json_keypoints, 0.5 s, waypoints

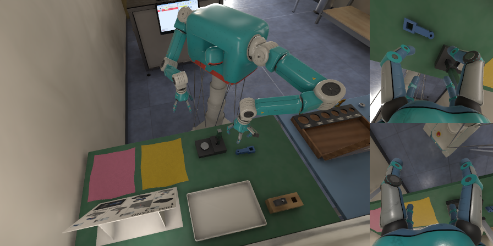R 353 23 149, 0 0 -100, 0 100 0, 126, tips 0 -73 123, 72 0 123, 0 72 123, -72 0 123. L 281 403 175, 0 -1 -100, 81 59 -1, 83, tips 0 48 123, 49 0 123, 0 -48 123, -49 0 123. Base. Camera 775 631 980, -33 -48 -81, -76 64 -7
{"right": {"points": [352.9, 22.7, 268.8, 352.6, -50.4, 148.9, 352.6, 95.7, 148.8], "thumb": [0.0, -72.6, 123.2], "index": [72.4, 0.0, 123.3], "middle": [0.0, 72.4, 123.3], "ring": [-72.4, 0.0, 123.3]}, "left": {"points": [281.3, 404.3, 295.2, 322.8, 433.7, 174.8, 239.4, 372.4, 175.6], "thumb": [0.0, 48.5, 123.0], "index": [48.5, 0.0, 123.4], "middle": [0.0, -48.4, 123.5], "ring": [-48.6, 0.0, 123.3]}, "base": [0.0, 0.0, 0.000]}

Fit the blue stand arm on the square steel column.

{"right": {"points": [352.9, 22.7, 268.8, 352.7, -50.4, 148.9, 352.8, 95.7, 148.7]}, "left": {"points": [229.1, 473.1, 181.9, 280.1, 486.0, 62.3, 180.0, 460.7, 61.4], "thumb": [0.0, 48.6, 123.0], "index": [48.1, 0.0, 123.1], "middle": [0.0, -48.5, 123.8], "ring": [-49.2, 0.0, 123.1]}}
